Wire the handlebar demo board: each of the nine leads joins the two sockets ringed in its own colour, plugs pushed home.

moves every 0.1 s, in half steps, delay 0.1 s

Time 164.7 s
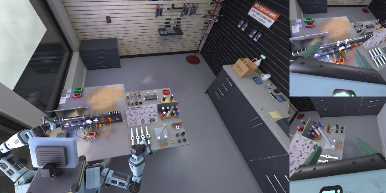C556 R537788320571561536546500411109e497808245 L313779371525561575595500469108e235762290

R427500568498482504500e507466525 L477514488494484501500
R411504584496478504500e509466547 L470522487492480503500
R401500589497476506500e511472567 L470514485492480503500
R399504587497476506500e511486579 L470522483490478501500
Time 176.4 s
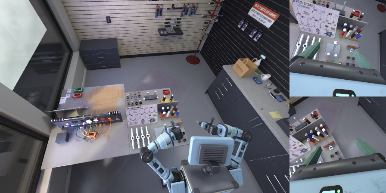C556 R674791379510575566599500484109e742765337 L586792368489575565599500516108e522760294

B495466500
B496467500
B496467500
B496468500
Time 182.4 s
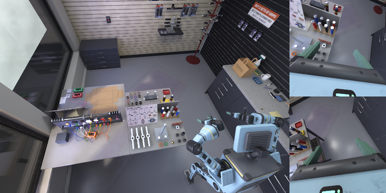C556 R759791412503575566600500495109e833765376 L672791392482575564596500527108e619760310

B526474516
B527473517
B528472518
B529471519
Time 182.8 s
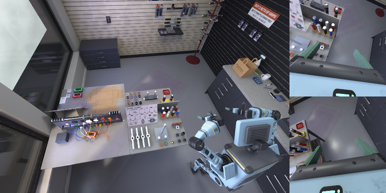C556 R760791425500575566600500500109e836765395 L674791401480575563595500531108e625760318

B530470519
B531469520
B533467520
B534466521
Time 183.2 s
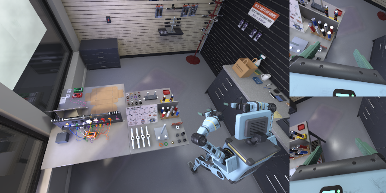C556 R760791442496575566600500506109e838765417 L677791413476575562593500537108e633760327

B534466522
B535466522
B536465522
B536463523
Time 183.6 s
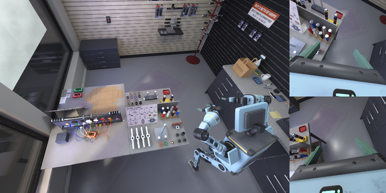C556 R760791464491575566599500513109e839765441 L679791428471575560590500543108e640760339

B537463524
B538462524
B538462524
B539461524
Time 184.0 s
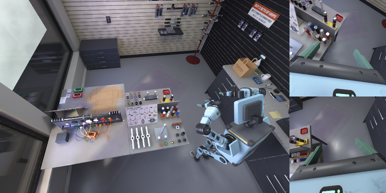C556 R758791482487575565598500519109e839765468 L680791442468575558587500549108e648760351

B540461525
B540461525
B540460525
B540460525
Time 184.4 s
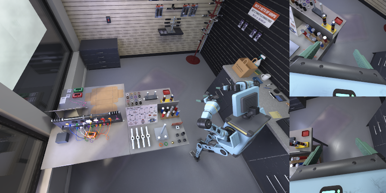C556 R754791507482575564596500527109e836765495 L679792459463575555583500556108e654760365

B541460526
B541460526
B541459526
B541459526
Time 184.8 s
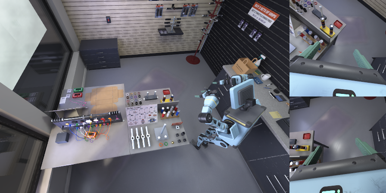C556 R749791526477575562594500534109e831765523 L678792474459575552579500562108e660760379

B541459526
B541459526
B541459526
B541460526
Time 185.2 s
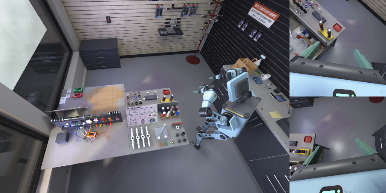C556 R743791547472575560591500541109e824765551 L675791490455575549574500568108e665760394

B541460526
B541460525
B540460525
B540460525
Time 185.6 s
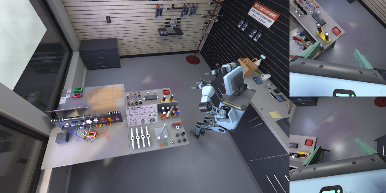C556 R734791568468575558588500548109e815765578 L671792505452575545568500573108e668760409

B539461525
B539461525
B538462524
B538463524
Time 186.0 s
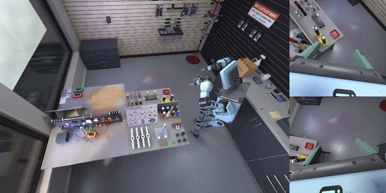C556 R723791590463575555583500555109e804765603 L666791522448575541562500578108e671760424

B537463523
B537463523
B536464522
B535465522
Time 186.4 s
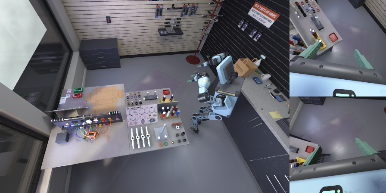C556 R714791605460575553580500560109e793765626 L661791534446575538557500582108e672760438

B534466522
B533467521
B532468520
B531469520
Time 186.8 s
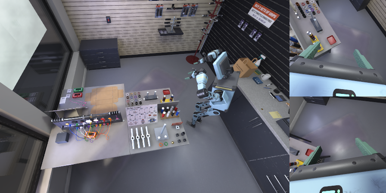C556 R703791620457575550576500565109e781765646 L655791545443575534552500586108e672760451

B530470520
B530471519
B529472518
B527473517
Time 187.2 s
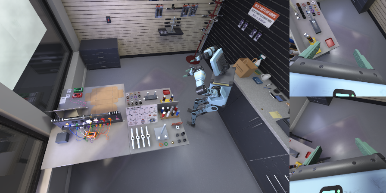C556 R693791632454575548572500569109e769765663 L649791555442575531547500588108e671760462

B525473516
B524475515
B524476515
B523478514
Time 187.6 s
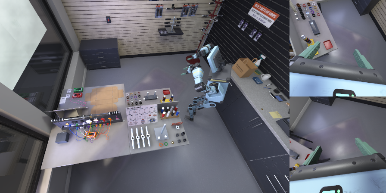C556 R684791643452575545569500573109e758765677 L644791564440575528543500590108e670760471

B521479513
B519480512
B518481512
B517483511
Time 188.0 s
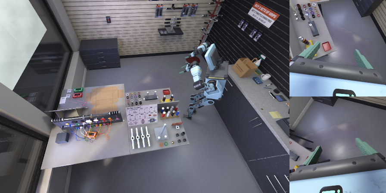C556 R677791651450575544566500575109e749765688 L639791571439575526539500592108e669760479

B515484510
B514486509
B513487508
B511488507
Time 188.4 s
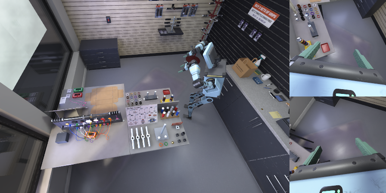C556 R670791657449575542564500577109e743765696 L635792576438575524536500593108e668760485

B510490506
B508492506
B507493505
B505494503
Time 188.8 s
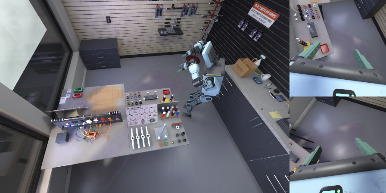C556 R667791660448575541562500578109e738765700 L633792578438575523535500594108e668760488

B504496502
B503498502
hold
hold
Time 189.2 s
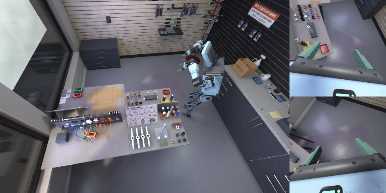C556 R666791661448575541562500578109e737765702 L633792579438575523534500594108e667760489

hold
hold
hold
hold
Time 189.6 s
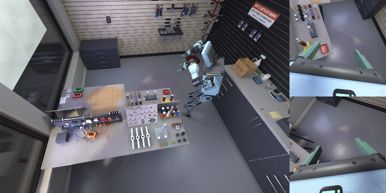C556 R666791661448575541562500578109e737765702 L633791579438575523534500594108e667760489

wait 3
B501499500
B505497501
B510494503
B515491504
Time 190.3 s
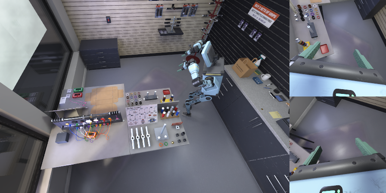C556 R665791661448575541562500579109e735765703 L632791579438575523534500594108e666760490

B521488505
B526485506
B531482508
B535479509
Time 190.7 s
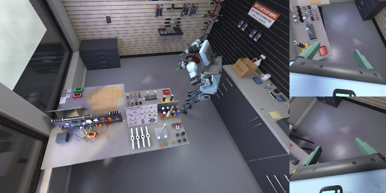C556 R657791668447575540561500580109e725765712 L625791585437575522533500594108e660760498

B540477510
B544474511
B548472512
B551470513
